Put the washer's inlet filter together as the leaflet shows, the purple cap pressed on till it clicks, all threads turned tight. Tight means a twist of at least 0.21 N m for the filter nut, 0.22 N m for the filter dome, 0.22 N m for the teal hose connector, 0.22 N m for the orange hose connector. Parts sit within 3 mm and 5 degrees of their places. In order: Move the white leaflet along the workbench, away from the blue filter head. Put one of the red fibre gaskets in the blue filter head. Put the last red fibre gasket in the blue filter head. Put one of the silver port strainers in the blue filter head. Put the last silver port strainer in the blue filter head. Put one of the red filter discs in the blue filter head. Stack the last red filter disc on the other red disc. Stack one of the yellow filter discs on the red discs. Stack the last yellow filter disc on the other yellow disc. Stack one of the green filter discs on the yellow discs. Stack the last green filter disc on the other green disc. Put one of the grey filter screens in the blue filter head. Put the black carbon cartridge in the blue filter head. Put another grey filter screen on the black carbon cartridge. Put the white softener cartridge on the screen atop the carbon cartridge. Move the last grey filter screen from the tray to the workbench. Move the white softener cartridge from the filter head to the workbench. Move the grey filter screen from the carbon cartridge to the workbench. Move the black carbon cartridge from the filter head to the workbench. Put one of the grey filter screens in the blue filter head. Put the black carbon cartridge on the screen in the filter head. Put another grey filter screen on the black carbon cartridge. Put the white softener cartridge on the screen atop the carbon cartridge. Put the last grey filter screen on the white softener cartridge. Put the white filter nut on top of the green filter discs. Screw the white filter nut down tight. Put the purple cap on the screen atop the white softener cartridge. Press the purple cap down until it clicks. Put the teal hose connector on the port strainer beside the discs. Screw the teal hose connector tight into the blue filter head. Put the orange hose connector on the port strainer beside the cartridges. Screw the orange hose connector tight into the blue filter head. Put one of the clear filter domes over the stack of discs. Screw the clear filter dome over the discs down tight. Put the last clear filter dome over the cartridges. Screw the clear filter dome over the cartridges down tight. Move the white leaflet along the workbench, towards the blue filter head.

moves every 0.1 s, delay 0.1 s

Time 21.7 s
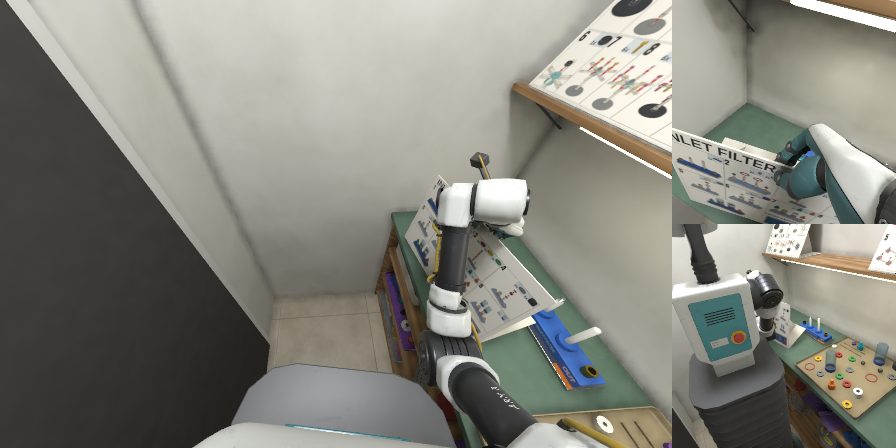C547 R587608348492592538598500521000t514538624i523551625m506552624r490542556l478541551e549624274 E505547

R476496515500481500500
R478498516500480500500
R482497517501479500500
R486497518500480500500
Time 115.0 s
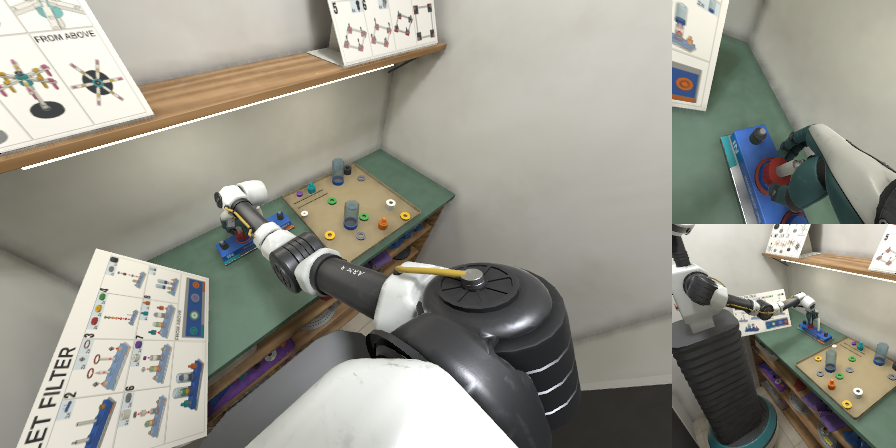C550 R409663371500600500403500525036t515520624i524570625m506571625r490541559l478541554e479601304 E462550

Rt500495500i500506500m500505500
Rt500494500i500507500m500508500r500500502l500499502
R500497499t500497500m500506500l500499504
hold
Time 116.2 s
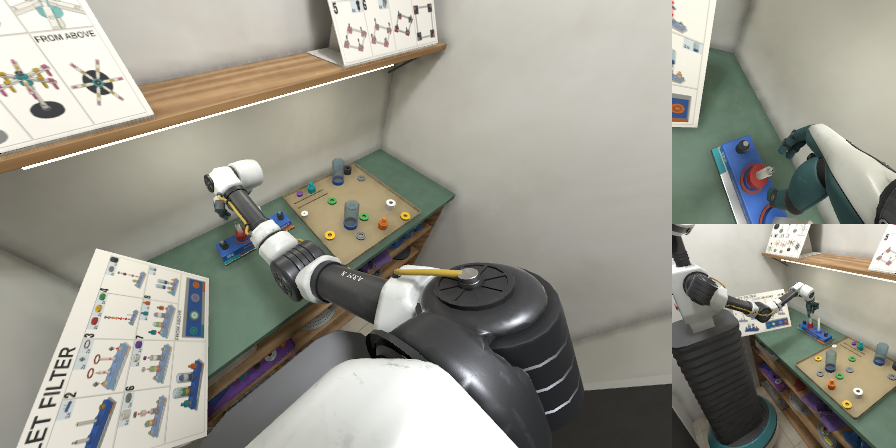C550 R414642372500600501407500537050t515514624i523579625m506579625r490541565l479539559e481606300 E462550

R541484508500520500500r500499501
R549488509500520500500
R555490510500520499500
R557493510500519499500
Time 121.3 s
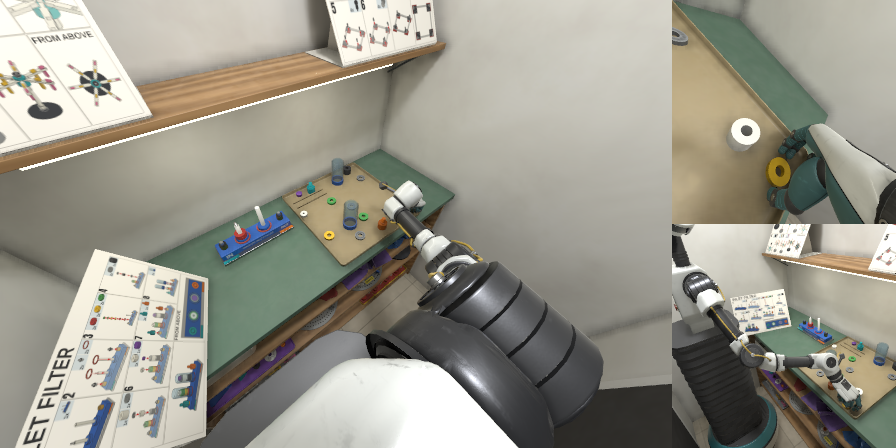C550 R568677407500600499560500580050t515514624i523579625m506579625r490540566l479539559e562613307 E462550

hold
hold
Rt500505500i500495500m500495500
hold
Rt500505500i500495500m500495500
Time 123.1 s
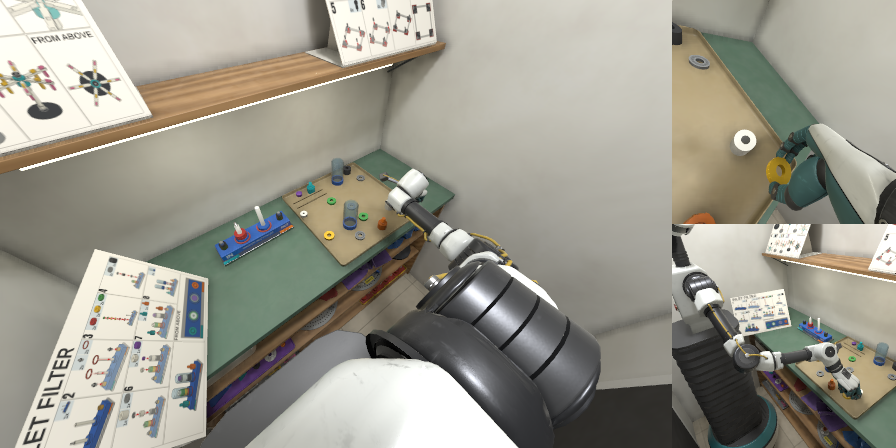C550 R564661406501600500548500588033t515522625i524570626m506570626r490540561l479540555e574606305 E462550

R450464489499480500500
R445470488499480500500
R443475488499481500500
R442480488500482501500
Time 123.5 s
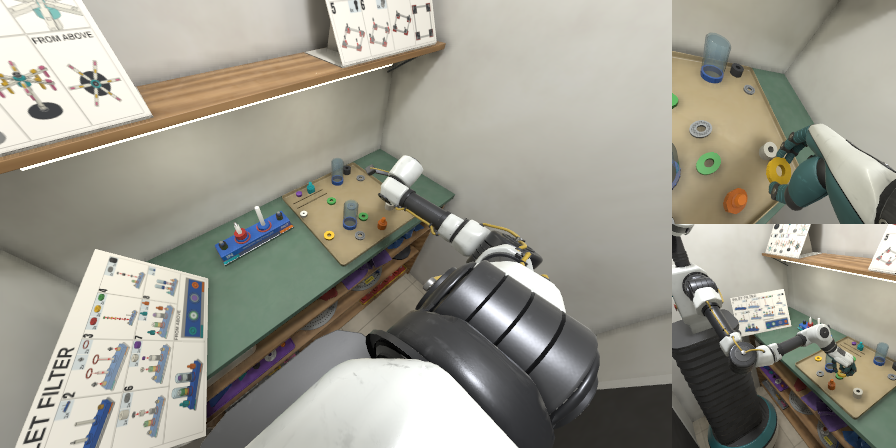C550 R546647402501600500522500598033t515522625i524570625m506570626r491541559l479541553e579601306 E462550

R440482488500482501500
R441486487500482500500
R440488487500483500500
R440490487500484500500
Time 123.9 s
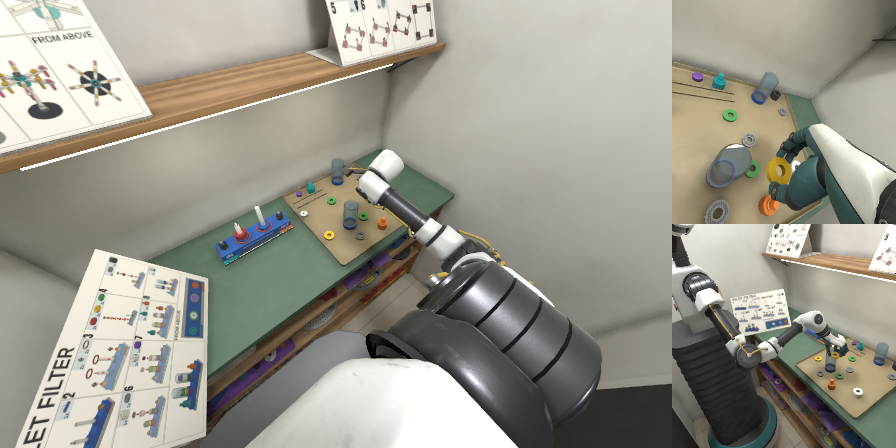C550 R523640397500600500497500600033t515522625i524570625m506570626r491541559l479541553e568611306 E462550

R440491487500484500500
R439492487500483500500
R439494487500483500500
R440496486500484501500
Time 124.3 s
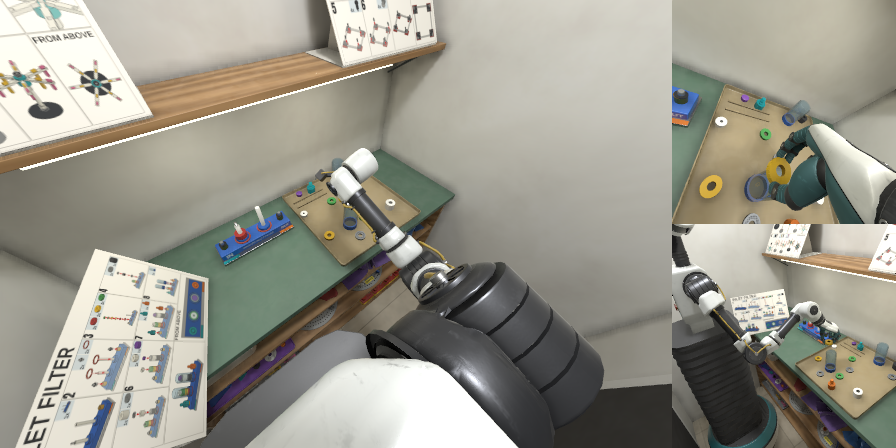C550 R497637391501600500472500596033t515522625i524570625m506570626r491541559l479541553e540622305 E462550

R439496486500484501500
R439497486500484500500
R440497487500483500500
R440499486500483500500
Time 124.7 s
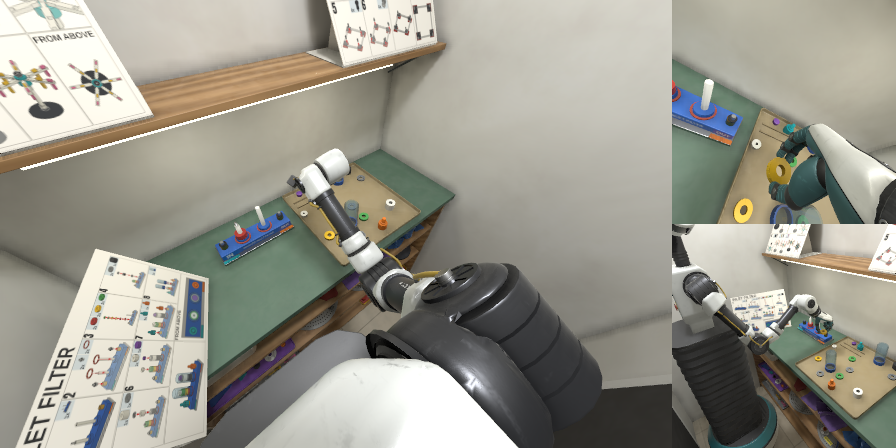C550 R474636386500600500452500588033t515522625i524570625m506570626r491541559l479541553e517624302 E462550

R441499486500483500500
R440501486500483500500
R440501486500483501500
R440502486501482501500
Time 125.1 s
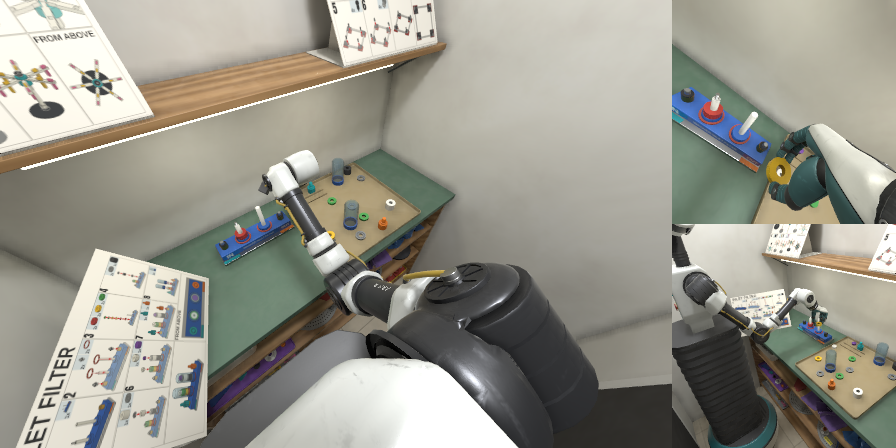C550 R453637381501600499435501576033t515522625i524570625m506570626r491541559l479541553e503621300 E462550

R440502486501481501500
R441504486501480500500
R444505486500480500500
R449505487500479501500
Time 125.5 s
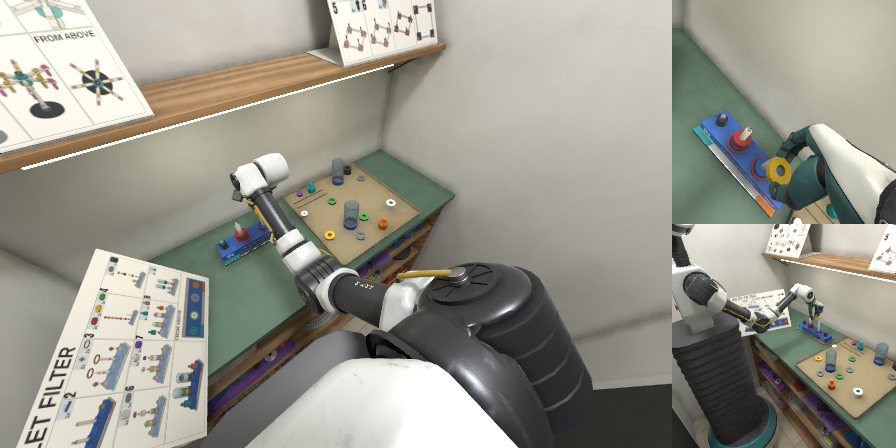C550 R430639376501600500418500557033t515522625i524570625m506570626r491541559l479541553e489614299 E462550

R456505489500480501500
R467505492500480501500
R478505495500481501500
R490503497501487501500
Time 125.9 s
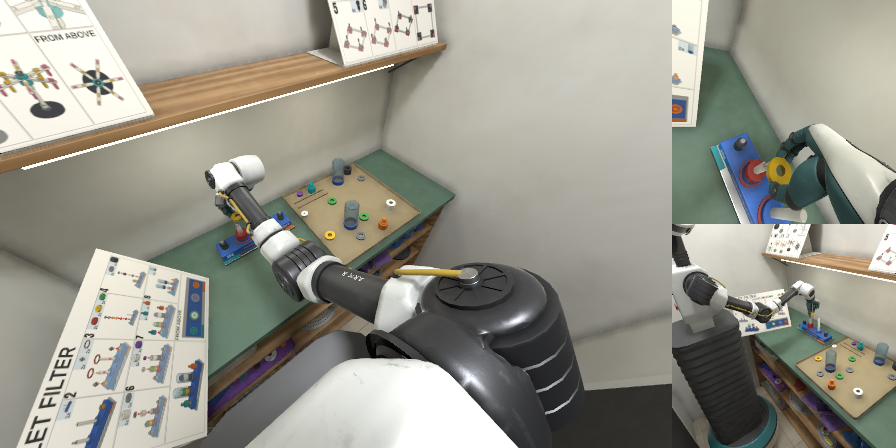C550 R411642372501600500404501528033t515522625i524570625m506570626r491541559l479541553e479602303 E462550

R496501498
hold
R500498498500500500500
hold
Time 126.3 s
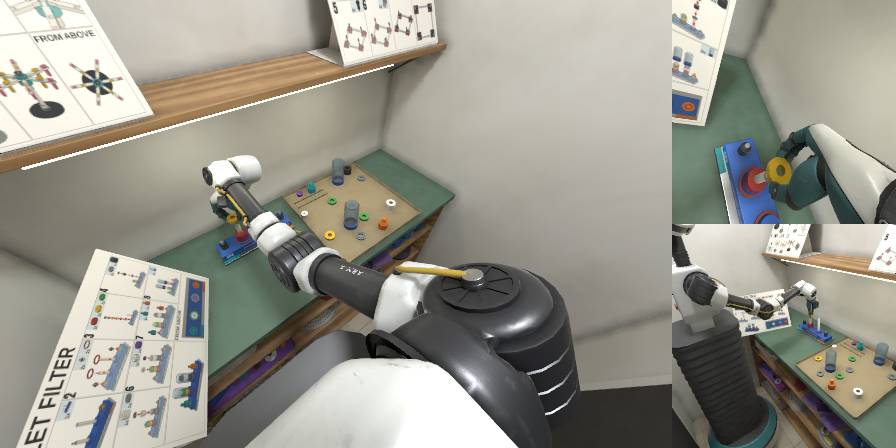C550 R409643371500600500402500520033t515522625i524570625m506570626r491541559l479541553e479601304 E462550

hold
Rt499507499r499501500
hold
hold
R501498498
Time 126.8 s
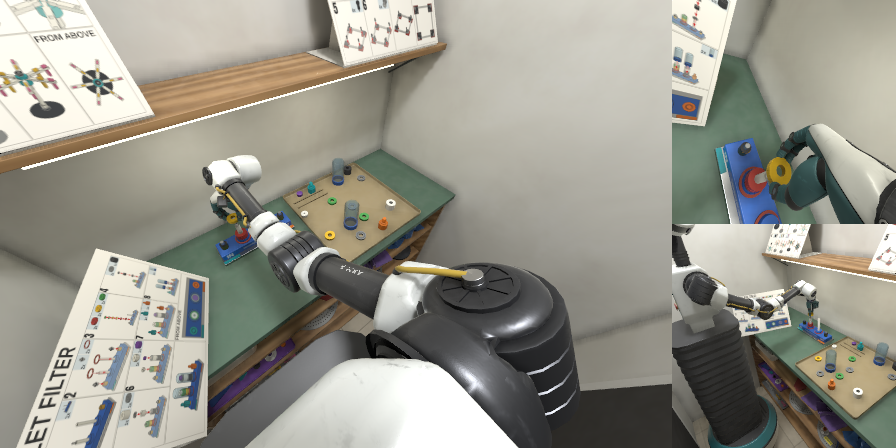C550 R409643371500600500402500520033t514522625i524570625m506570626r490541559l479541553e479600304 E462550

hold
hold
Rt501507499
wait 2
R501500498
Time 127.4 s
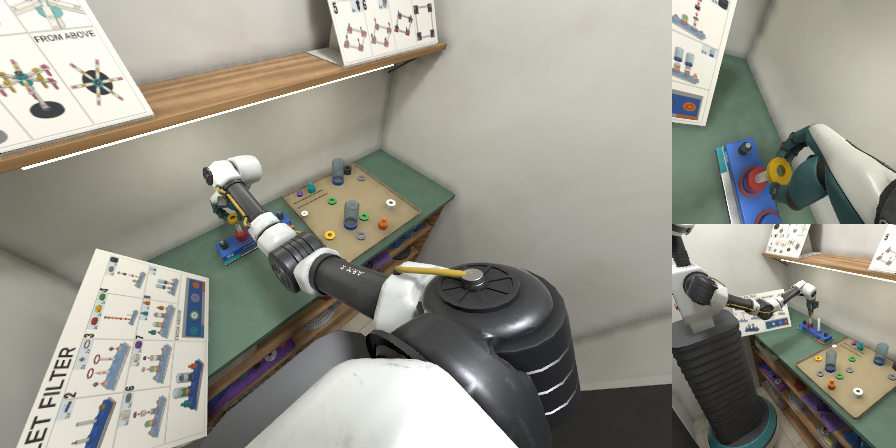C550 R410643371500600500402500520033t514522625i524570625m506570626r490542559l479541553e479601304 E462550

R501503497
R501505497
R500506497
R500510498
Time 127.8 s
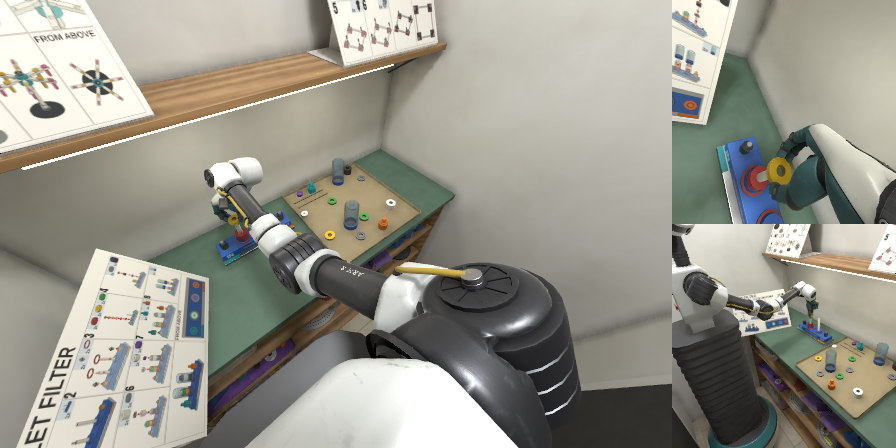C550 R410645371500600500402500520033t514522625i524570625m506570626r490542559l479541553e479602304 E462550

R500513498
R500518499
R500522498
R500521498t502507499
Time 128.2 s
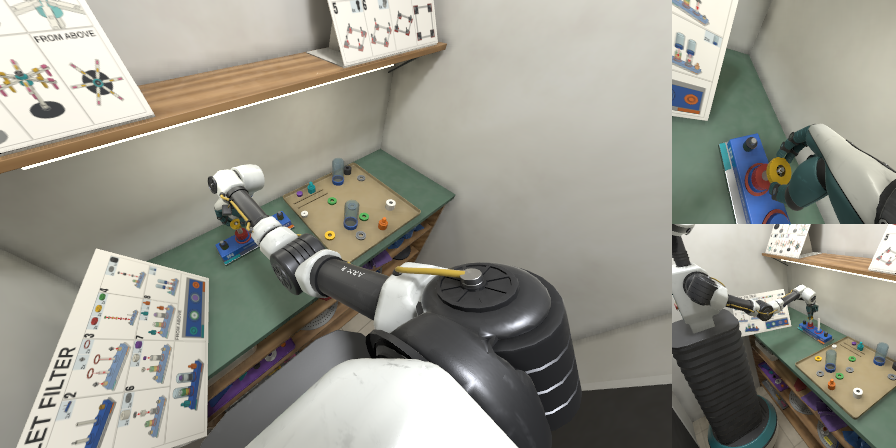C550 R410651371500600500402500520033t514522625i524570625m506570626r490542559l479541553e480602304 E462550

R500518498
R500514499
R500510499
R500504499
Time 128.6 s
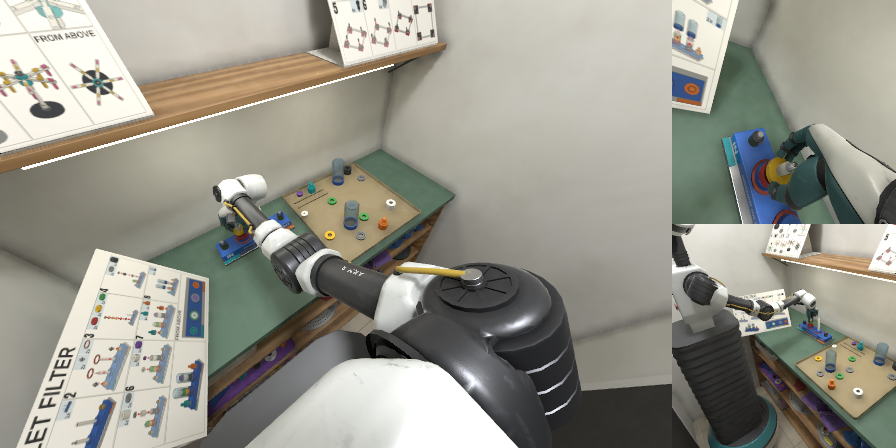C550 R410659371500600500402500520033t515522625i524570625m506570626r490542559l479541553e480602304 E462550

hold
R500498498
hold
hold
Rt500504500i500499500m500498500
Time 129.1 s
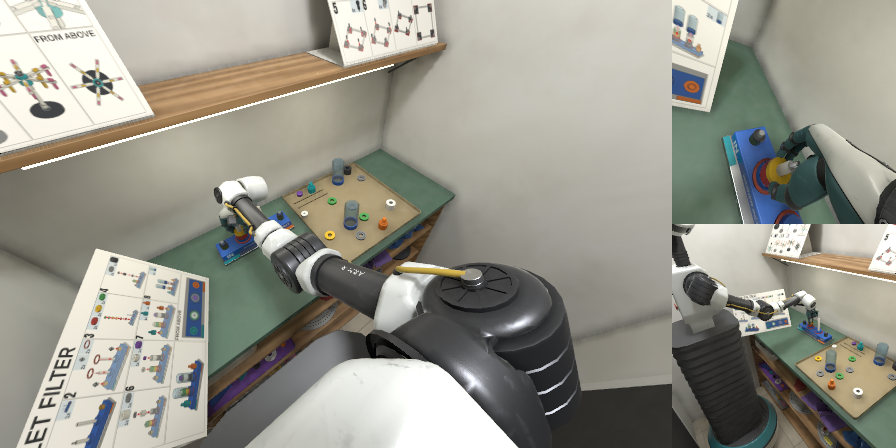C550 R410660371500600500402500520033t515522625i524570625m506570626r490542559l479541553e480602304 E462550

Rt501500500i500500501m500499500
Rt500498500i500502500m500502500
Rt500496500i500504500m500504500
Rt500492499i500509499m500509499r500500502l500500501
Rt500494500i500507500r500498503l500500503
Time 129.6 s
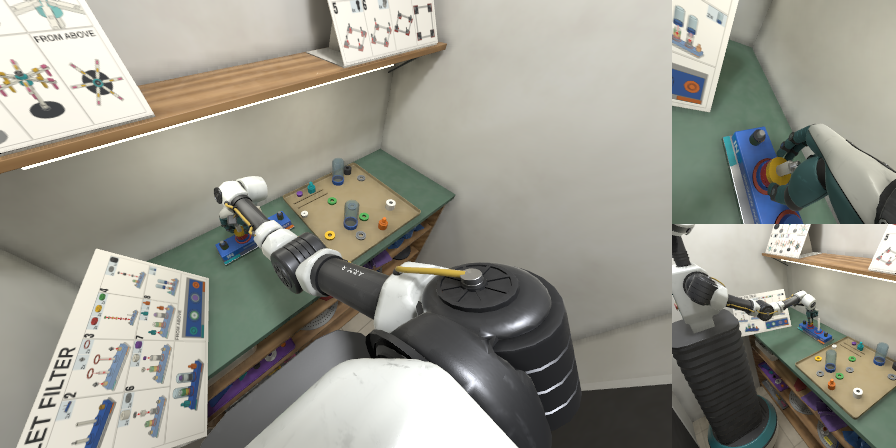C550 R410660370500600500402500520040t516519625i524573626m507574626r490542559l479541553e480602304 E462550

Rt500497500m500504500r500498503
Ri500501500r500499503l500500503
R500490499
R500475499r500500502
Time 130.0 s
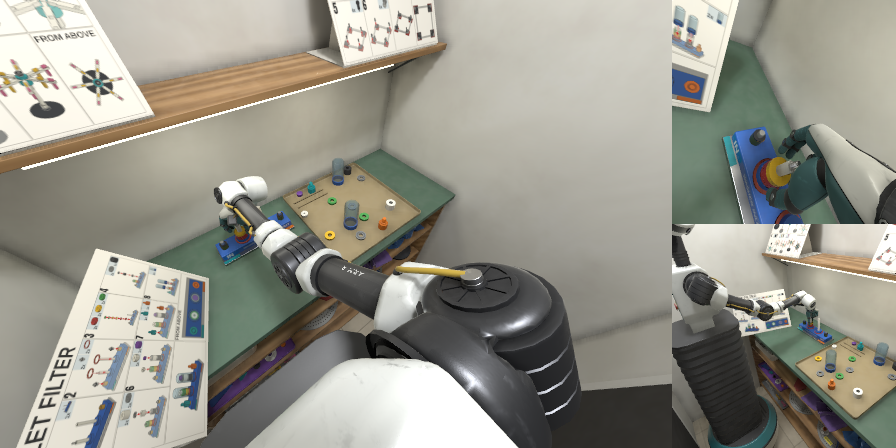C550 R410660370500600500402500520050t516514625i524579626m507579626r490540563l478541556e480602304 E462550

R504461499500501500500r500500502l500499501
R511455499500503500500
R524461501500505500500
R540473503500506499500l501500501
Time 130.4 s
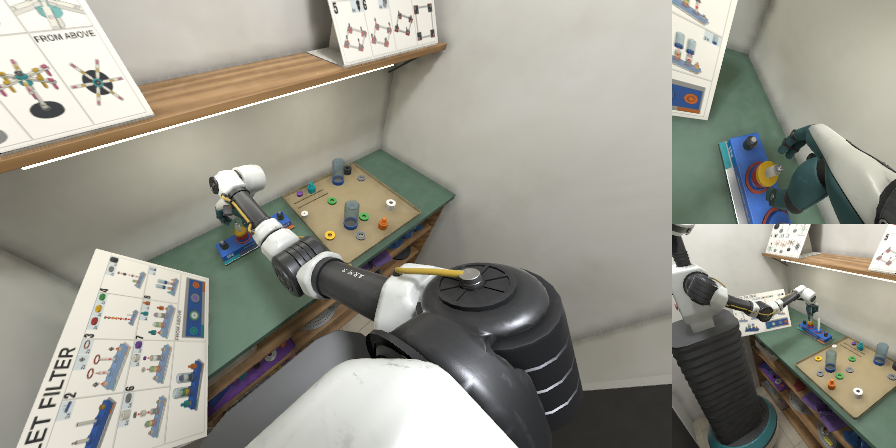C550 R413646371500600501403500523050t515514625i524579625m507579626r490540565l478540558e482605302 E462550

R553487505499506499500
R557495505499505500500l501500501
R557499505500505500500l500499501
R557502505500504499500
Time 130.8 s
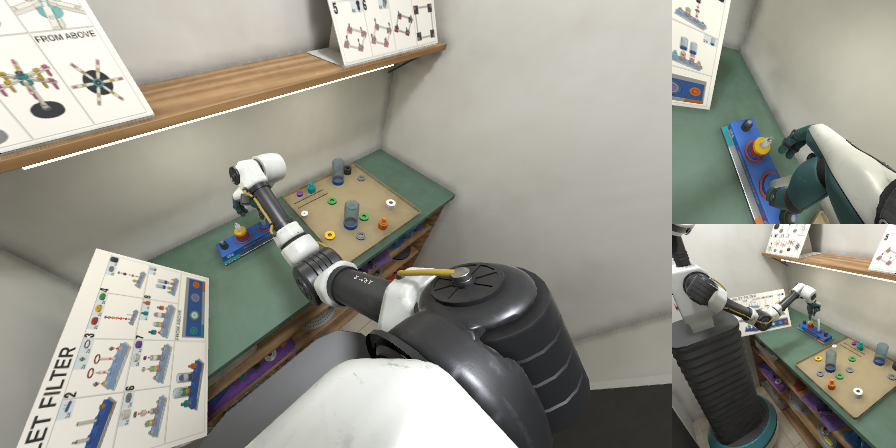C550 R432641373500600500405500530050t515514625i524579625m507579626r490540566l479540559e495616302 E462550

R556505504500505499500
R556507504499504500500
R556509504499505500500
R556511505500505500500
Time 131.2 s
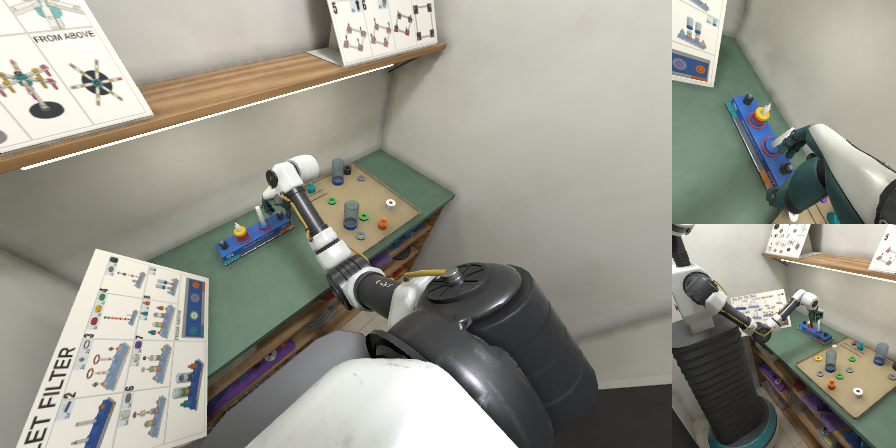C550 R451643375500600500407500535050t516514625i524579625m507579626r490540566l478539560e510621303 E462550

R555515505500505500500
R553518504500504500500
R551522504500505500500
R548527504500505500500
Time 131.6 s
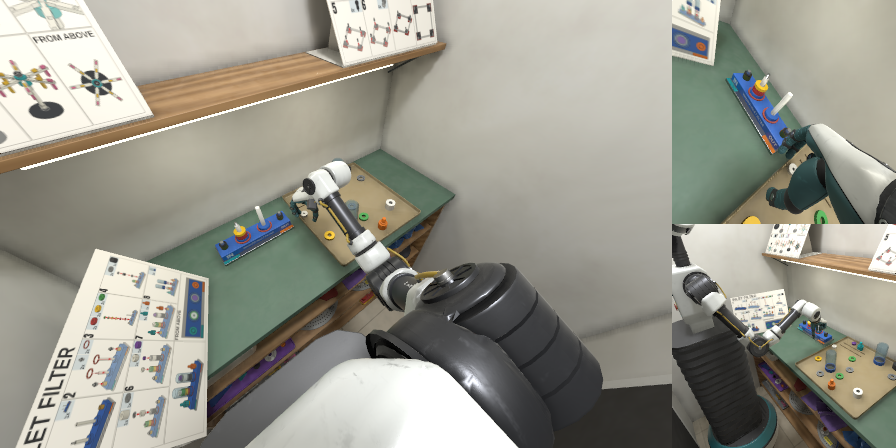C550 R475650378500600500409500542050t516514625i524579625m507579626r490540566l478539560e538624303 E462550

R538530503500505500500
R527532502500505499500
R514526500
R506514499500502500500
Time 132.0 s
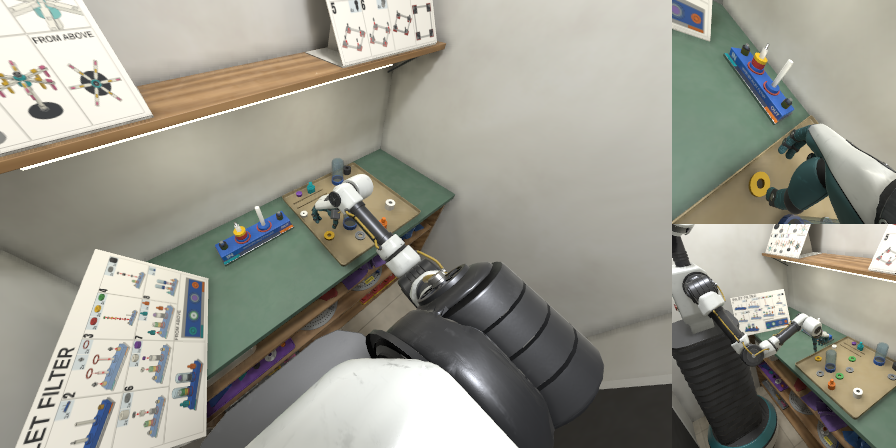C550 R489662380500600500412500548050t515514625i524579625m507579626r490540566l478539560e549623300 E462550

R501504499
hold
hold
hold
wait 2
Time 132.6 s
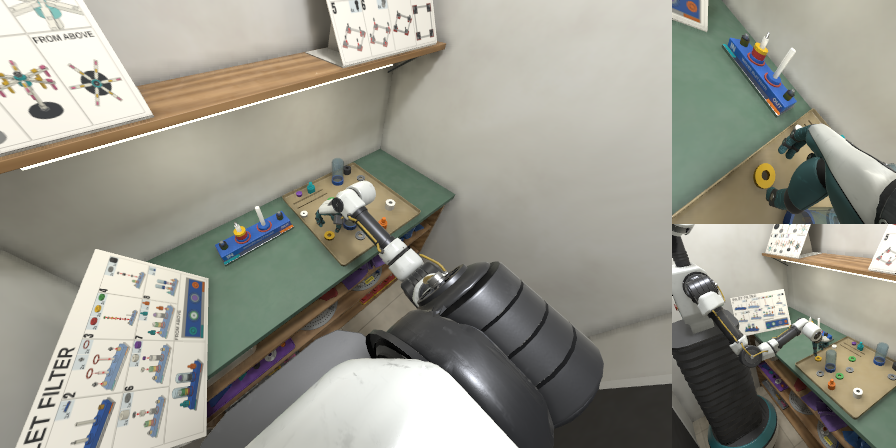C550 R490665380500600500413500549050t515514625i524579625m507579626r490540566l478539560e549623300 E462550

hold
R498498499
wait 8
R500510500
R500520500
